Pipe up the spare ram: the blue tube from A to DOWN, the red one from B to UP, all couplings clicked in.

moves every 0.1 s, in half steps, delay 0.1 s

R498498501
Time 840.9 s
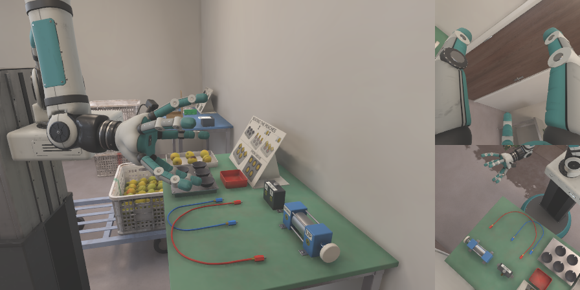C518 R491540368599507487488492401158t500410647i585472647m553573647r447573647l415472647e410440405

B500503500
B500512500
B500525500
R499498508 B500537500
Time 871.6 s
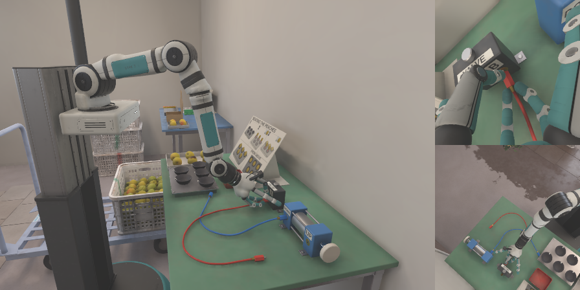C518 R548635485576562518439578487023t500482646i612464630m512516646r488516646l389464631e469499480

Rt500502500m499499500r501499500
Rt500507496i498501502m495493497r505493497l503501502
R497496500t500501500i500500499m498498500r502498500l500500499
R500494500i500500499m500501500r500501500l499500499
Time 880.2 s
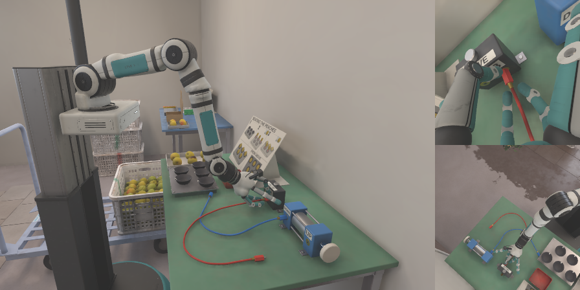C518 R548632484576562518439578487037t500473647i612463630m516521647r484521647l392465633e468496480

R481476502500492503500t500506500m497496500r503496500
R471484505498486507500t500509500m495493500r505493500
R459488509496478511500t500505500m494492500r503496500
R450486510496470511500t500505500m497496500r504495500
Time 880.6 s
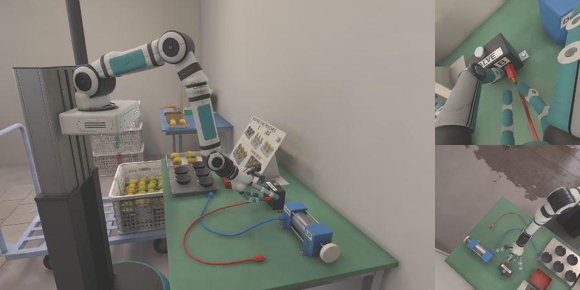C518 R543628485573565523438576481025t500480647i613463629m513517647r488517647l389464631e466490478

R444488512494466512500t500501499m499499499r501499499
R443492514493466513500t500506497i499500501m498497497r503495497l500500499
R441494515493466513500t500501500i500500499m499499500r501498500l499499498
R441496515493466513500t500502499m499499499r501498499l498499498
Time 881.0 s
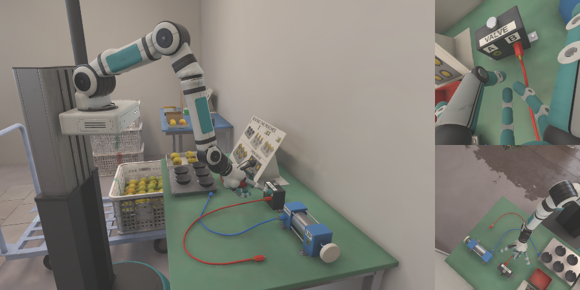C518 R531626488560572535438569462015t500485645i612463629m509513645r490513645l390464632e462484475

R441498515491466512500t500506497i498501502m496495497r504495497l499500499
R441498515491464512500t500513493i496501503m493490494r507490494l502501502
R441498515490464510500t500512493i495502504m493490494r507491494l506502505
R441498515490466510500t500507496i494502505m495494496l506502505
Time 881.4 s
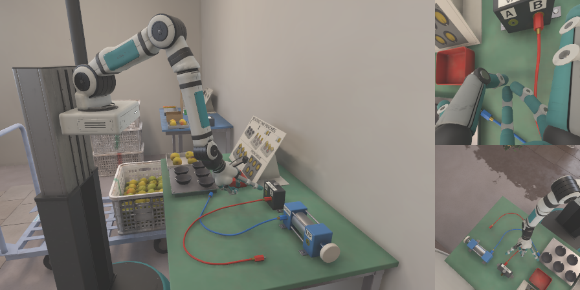C518 R518626492543579543445561442001t500494641i606465635m506507642r493506643l392465634e460479475

R442502516489466508500t500491506i508497493m503506504r498506504l494498494
R442506516489466508500t500492505i510497491m502506503r498506503l493498493
R442516516489464508500t500494503i506498494m501504502r499504502l496499496
R442528516488466507500t500497502i504499496m501503502r499503502l494498495
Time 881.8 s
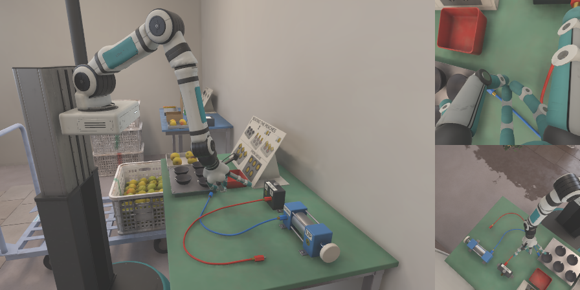C518 R505628495527585545459552425010t500488645i609464632m508510645r492510645l393465634e459477476

R445542517488468507500i503499497
R451550515489472506500
R464540509492478503500
R476528505494486502500
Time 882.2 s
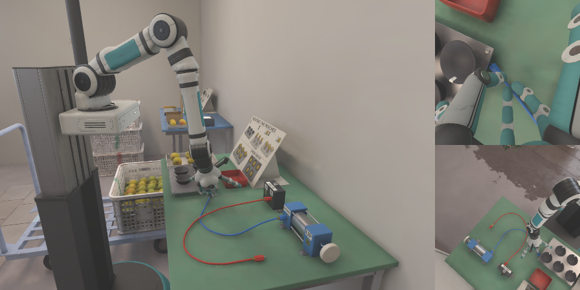C518 R494637498513590542475544414014t500485647i612463629m509512647r491512647l389464631e463482478

R487522503l498499498
R494524502
R499516498
R499508496
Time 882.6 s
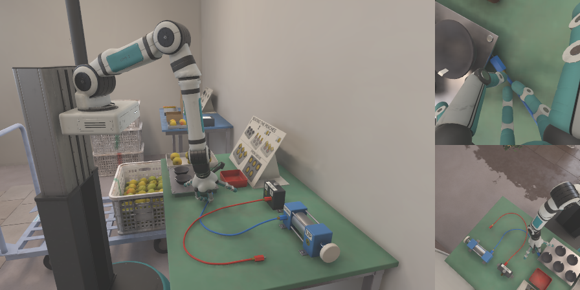C518 R491643499510591541479542412013t500485647i612463629m508511646r491512646l388463630e464486478

R499504486
R497502472
R497502462m501505503
R496500458r499503502
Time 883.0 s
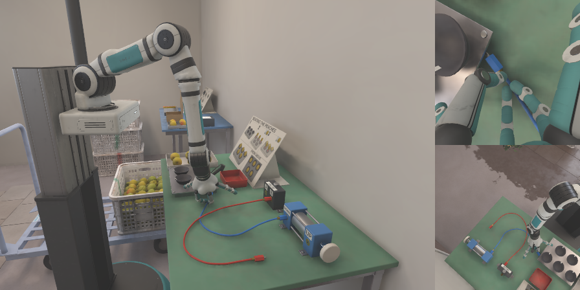C518 R491643495511591541479542412010t500485647i613463629m508509645r492510646l387463629e464487475

R497500457m502506503r499504502
R497500460r499505502
R497500467
R498500474t500498500m502506502r499507502
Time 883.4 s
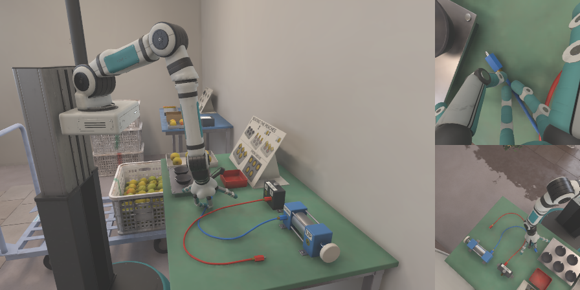C518 R491643487511591541479542412012t500485647i613463629m509512647r491510646l387463629e462487469

R498494484t500495500m504509502r497511502
R498486494t500492500m507513502r494514502
R499474498500500500500t500490500m509516501r491516501
R498466501r493509500
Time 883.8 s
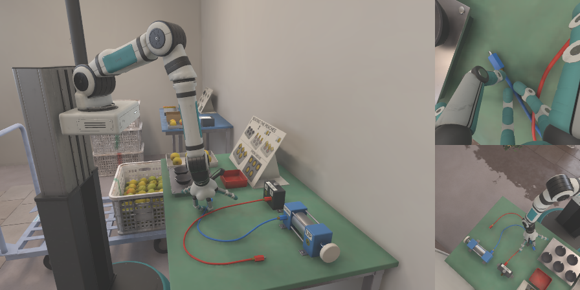C518 R491641484511591541479542412030t500479647i613463629m513520648r487520647l387463629e460485468

R499460506m502501499r498501499
R503460513m499496499r501496499
R502470519
R502482516
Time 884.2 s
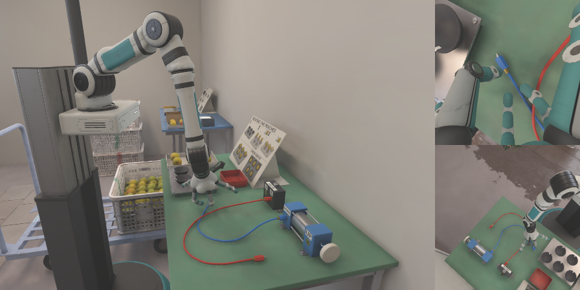C518 R492633486511591541479542412040t500473647i613463629m517524647r484524647l387463629e458478471

R500490510r500499500
hold
hold
hold
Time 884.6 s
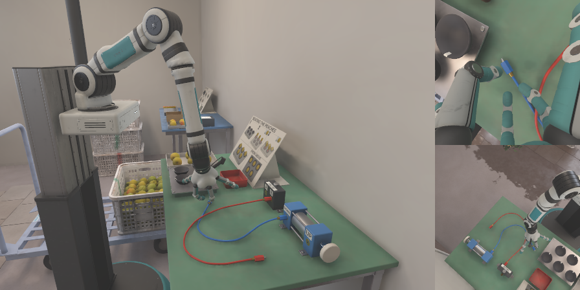C518 R492632488510591541479542412038t500473647i613463629m516522647r484522646l387463629e458477472

R504506512503500510500
R509516526505502519500t500501500m499498500r501499500
R508524524501502514500t500503499i500500501m498498499r501498499
R505528516t500508496i497501503m496494497r504494497l503501503
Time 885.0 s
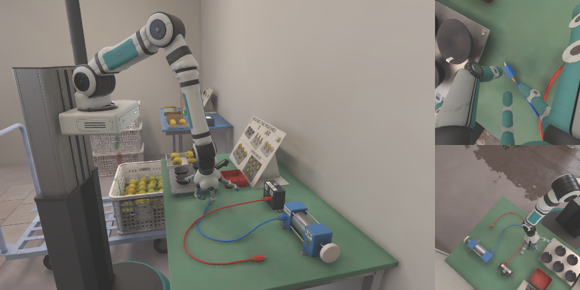C518 R493635492502591542474541413036t500474646i613463629m515521647r485521646l387463629e461481475

R500530507t500502500i500500501m499498500r501498500l500501500
R498530501t500501500i499500501m499498500r501499500
R499526498t500506498i496501503m497495498r503496498l501500501
R499522498t500500501i501500499m500500501r500500501l498499498
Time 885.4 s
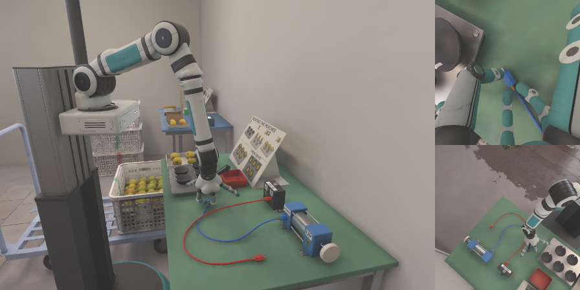C518 R494641493502591542474541413027t500479645i611464631m513517645r487518645l390465632e464487475

R499512498t500501500i501500499m499499500r501499500
R497504500500500500500t500505498i498501502m497496498r503496498l501500500
Rt500508496i495502505m496495497r504495497l503501502
Ri494502505r504494497l504501503
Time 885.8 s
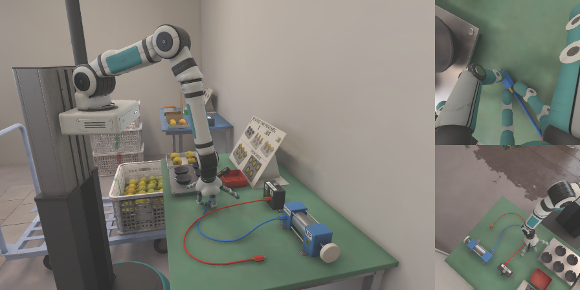C518 R494643492502590543474542413021t500481644i609465633m511514644r489515644l393465634e464488475

Rt500508496i494502505m496495497r504495497l502500501
Rt500509495l500499500
Rt500510495i495501503m496495497r505495497l499500499
Rt500511495m495494497r505494497
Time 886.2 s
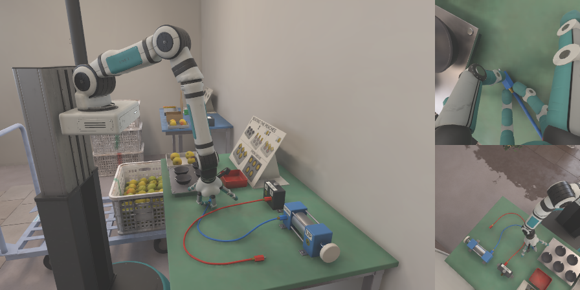C518 R494643492502591542474542413020t500481644i603467638m510513643r489514644l397466638e464489475

Rt500511494i496501503m495494496r506494496l500501500
Rt500512493i495502503m494493496r506493496l504501502
R498500501t500514492i495502503m494492495r507492495l505502504
R498498501i497501502m493492495l506502504
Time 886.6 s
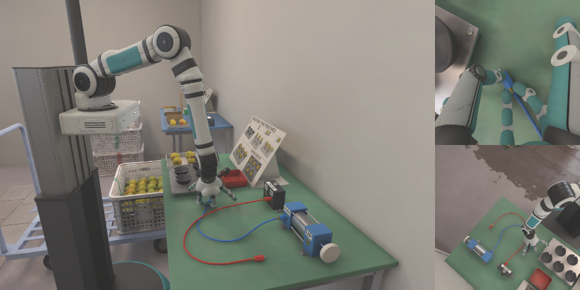C518 R494643492502591542474542413019t500482644i596469642m510513643r489514644l400467639e464489475

R497486500t500515491i496501502m493491494r507491494
R497464500r508491494l501500501
R497452500t500515491m492490494l502500501
R498456501i497501502l501500501
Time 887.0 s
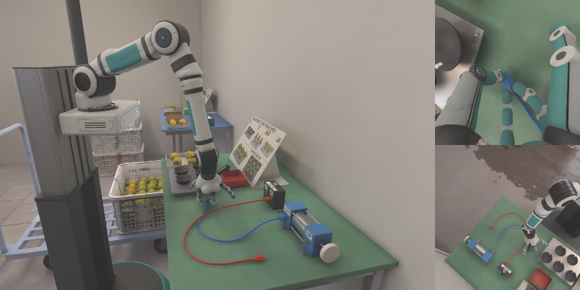C518 R494637492503591542474541413018t500482644i593470643m510513644r489513644l403468642e462483475

R498470501i497501502l500500499
hold
Ri499501500r508490494l498499498
hold
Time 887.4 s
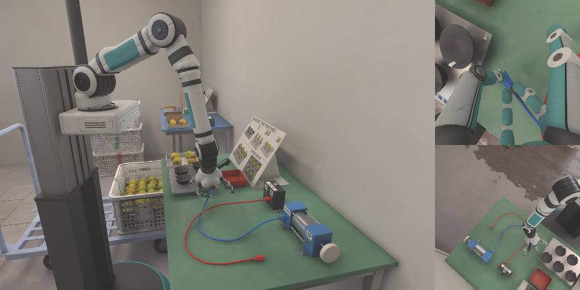C518 R494633493502591542474541413018t500482645i590471645m510513644r489514644l406469644e461480476

R497498500
R502494499500504500500t500516491i499500500r508490493
R512486499502510499500
R523478500502518499500
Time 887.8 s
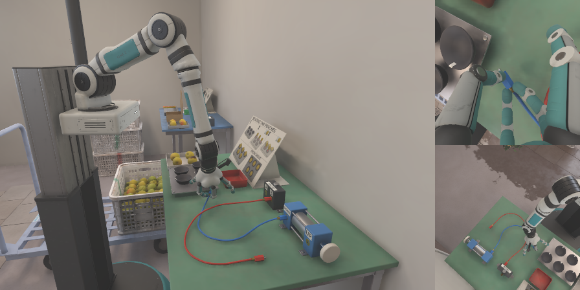C518 R495632493504590543471542414018t500482645i589471645m510513644r489513644l406469644e460479476

R531472501502526496500
R538472501502532496500
R541478501502534496500
R544486502502534496500
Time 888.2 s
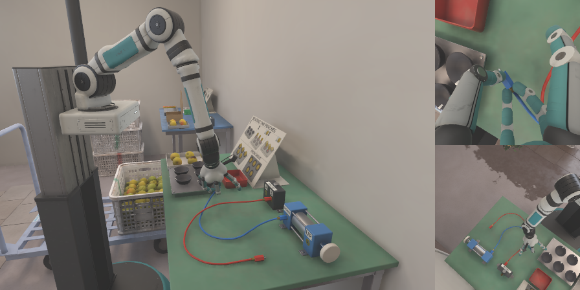C518 R503627493515590542454544423018t500482645i589471645m510513644r489513644l406469644e459476477

R542494503501534494500
R542498503501534494500
R541498501501534494500
R542496503501536494500
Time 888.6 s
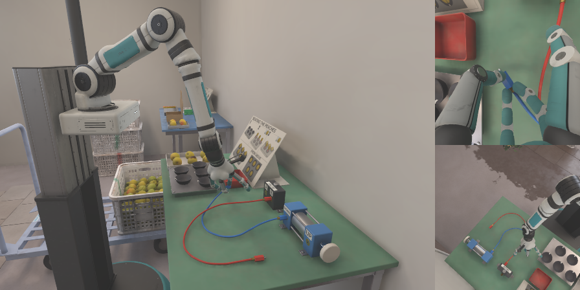C518 R514626493528589537437546437018t500482645i589471645m510513644r489513644l406469644e460476480

R542498503501536494500
R542500503501534494500
R542500503501534494500
R542504503501534494500
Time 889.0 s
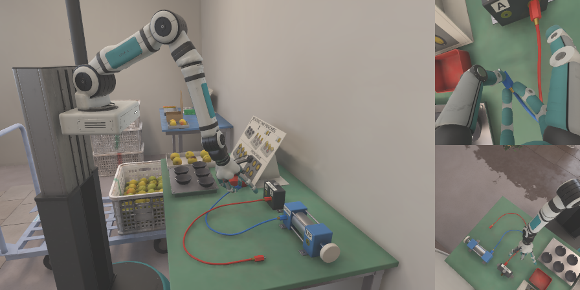C518 R524627494540587528425549456018t500482645i589471645m510513644r489513644l406469644e461477484

R542514503501534494500
R540522502500532493500
R537526502498530494500
R528524501499526496500
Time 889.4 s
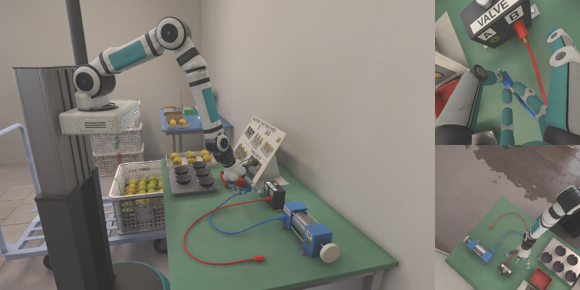C518 R533631494549585518418552475018t500482645i589471645m510513644r489513644l406469644e465483489

R520518500500518497500
R510508500499510498500
R502502499
R499498498
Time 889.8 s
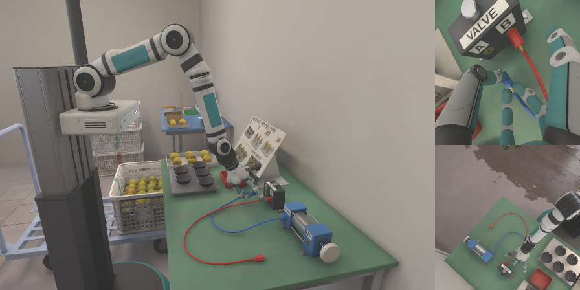C518 R536634495551585513417553482018t500482645i589471645m510513644r489513644l406469644e467486491

hold
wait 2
R515502503500500497500
R532506509
R534508512
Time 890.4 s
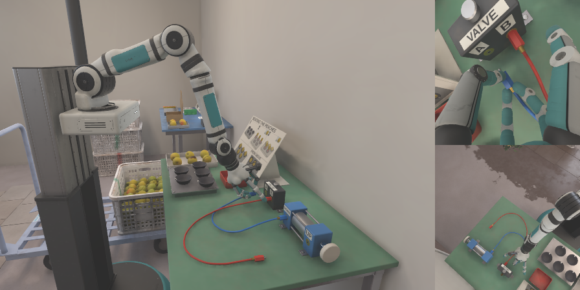C518 R538635495552584513417554482018t500482645i589471645m510513644r489513644l406469644e468488491

R529504508
R522500506500500497500
R517498502
R511498502
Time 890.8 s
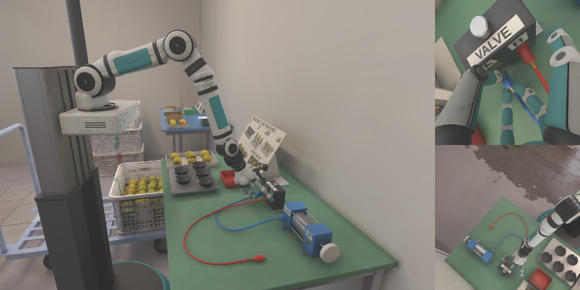C518 R545636497553584513418554482018t500482645i589471645m510513644r489513644l406469644e469491493

R508498501
R504496502503500490500
R501492502504500482500
R500490500506500478500
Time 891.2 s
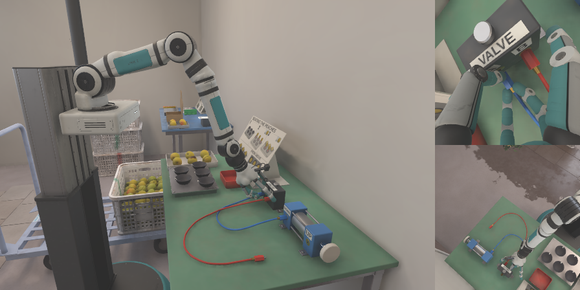C518 R546636497556582514420558483018t500483645i589471645m510514644r490514644l406469644e469492492

R502488499505500476500
R502488499506500475500t500504498i501500500m493492494r507492495
R504490499506500475500t500495504i503499499m495496497r505497498l493498496
R504490499505500476500t500492506i505498498m496499499r503499499l492498494
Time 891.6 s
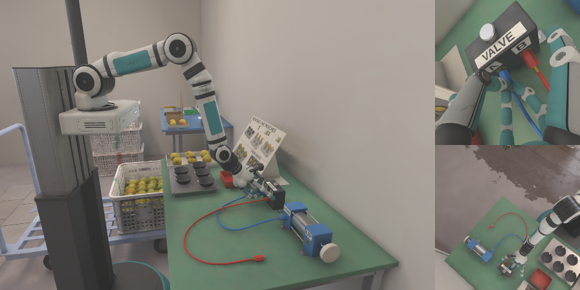C518 R545634497568571517430570486006t500496637i589471645m510510643r490510643l406469644e469494490

R507488500505500476500i506498497m496498499l492498494
R508490501t500494504i507498496m498500500r502500500l492498494
R511494502i507498496r502499500l495498496
R508496501t500495502i508498495m499499500r501500500
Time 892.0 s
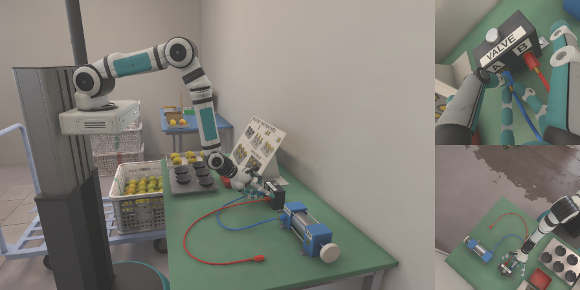C518 R545633497575563518438577488016t500488643i596469641m511515645r489515645l401468641e470496489

R502500499t500493502i511496492m501501500r499501500l490497492
R499504498t500491502i511496491m503503501r497503501l490497492
R496510498500500497500i510497492
R493508498r498502501l495498496
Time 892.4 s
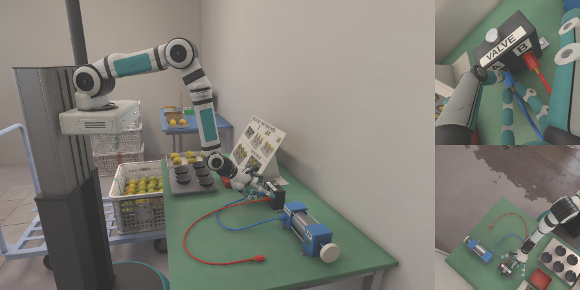C518 R546634497576562518439578488026t500479646i608465633m512517646r488517646l397466637e470497489

Rl495498496
hold
Rt500501500m499499500r501499500l493498494
Rt500504500m497496500r503496500
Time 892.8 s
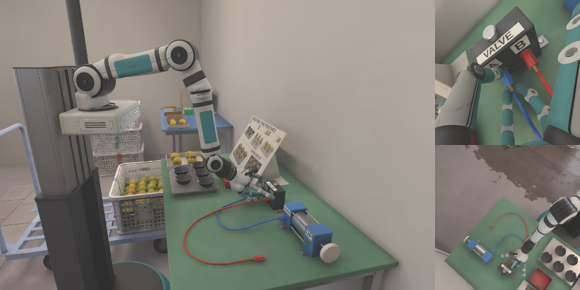C518 R545635497576562518439579488030t500477646i613464629m513518647r487519647l392465633e471498489

R500500500t500504500
Rt500504500m497496500r503496500
Rt500504501m497496500r503496500
R497498500t500504501m499500500r500500499
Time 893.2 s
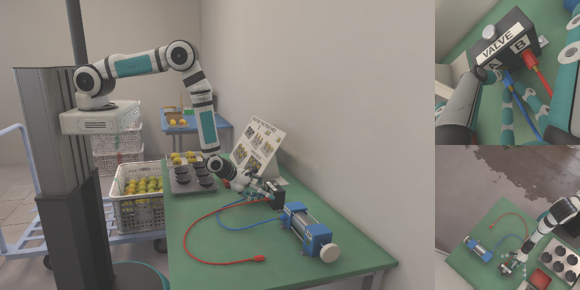C518 R545635497576562518439578488021t500482646i613464629m511515647r489515647l388464630e471498489

Rt500501499m498498498r502498498
Rt500506495i498501502m495493495r505493495l501500501
Rt500511492i495501505m492489493r509489493l504501504
Rt500515490i494502505m489486490r511486490l507502506
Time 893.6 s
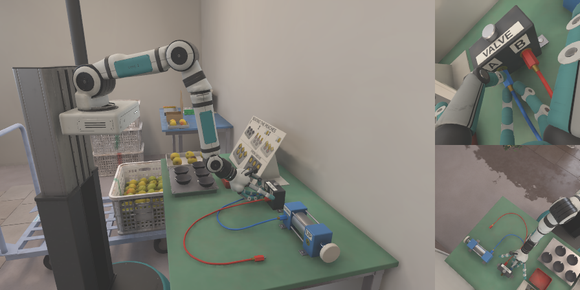C518 R545636497576562518439578488013t500487644i612464630m510512646r490512645l388464630e471498489

Ri493502506l507503506
R502494499i493502505r510489492l506502505
R503492500t500510494i496501503l506502505
R506492501i497501502l505502504
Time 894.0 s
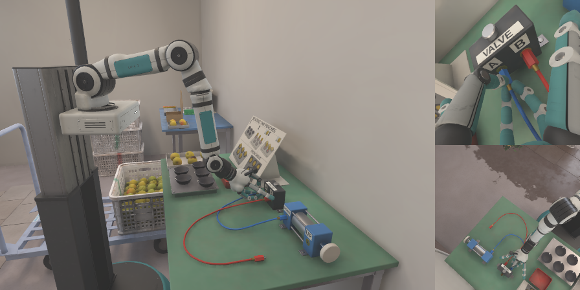C518 R545635497576562518439578488008t500491642i601467639m510510645r491510645l396466637e470498489

R511494502l503501502
R514492502
R518490504t500506497m491491494r508491494
R521490504t500502499i504499497m493494496r506494496l497499498
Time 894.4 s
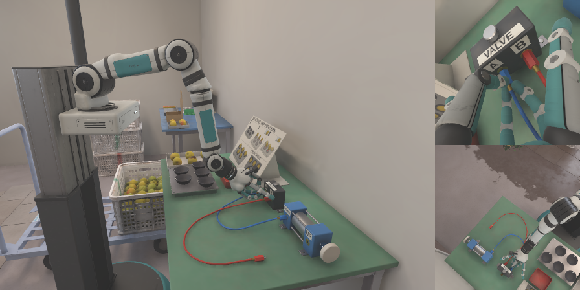C518 R545635497576563518438578488008t500492642i597469642m510510645r491510645l402468641e470497489

R524490505t500498501i506498496m495497498r504497498l495498496
R525490503t500496502i508497494m497498499r503498499l493497495
Ri509497493l493498494
Ri507498494l493498494
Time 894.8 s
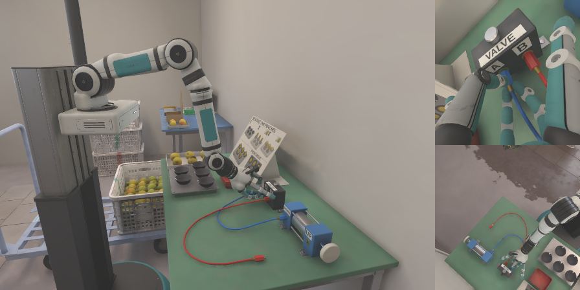C518 R546634497575563518438577488013t500489643i601467639m510513646r491513646l399467639e470497489

R521496504i506498495l494498495
R515500503i506498495
R514498502
Rl495499496
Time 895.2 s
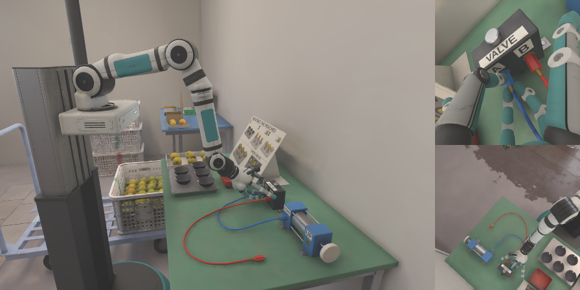C518 R547635498575563518438578488015t500488644i604466637m511514647r491514646l396466637e471498490

hold
hold
hold
Rl498499498
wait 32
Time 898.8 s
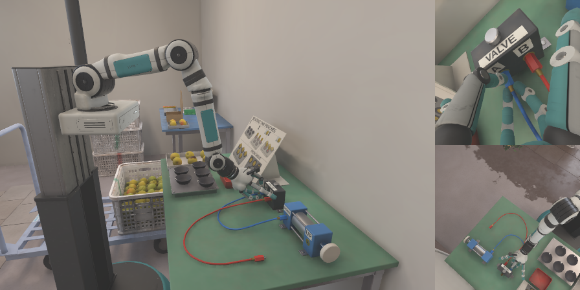C518 R547635498575563518438578488015t500488644i606466636m511514646r491514646l394466636e471498490

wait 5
R507496500
R502496499
R499496498
R496494498i503499497l497499497
R495494496t500497501i504499497m498499498r501499499l496499497
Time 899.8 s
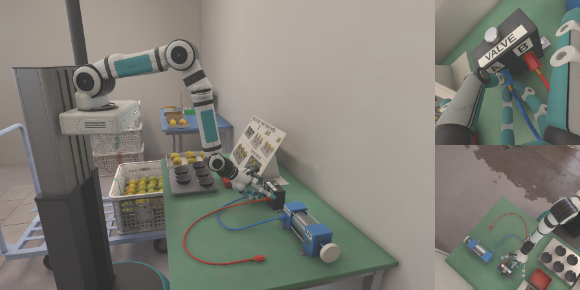C518 R546635498576562518439578488014t500488644i606466635m511513647r490513646l394466636e471498489

R495496496t500490502m502505499r497505500l493498494
R493496498t500487502m505509500r495509500l494498494
R492494499t500489502i504499497m505509501r495509501l496499497
R492490499i504499497r496506501l497499497
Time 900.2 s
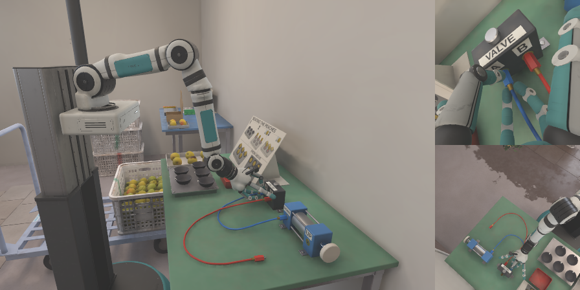C518 R545634497576562518439578488029t500477646i608465634m513518646r487518646l390464632e470497489

R493484498i504499496
R492476496i503499497
R490472493i503499497
R489476476500500503500
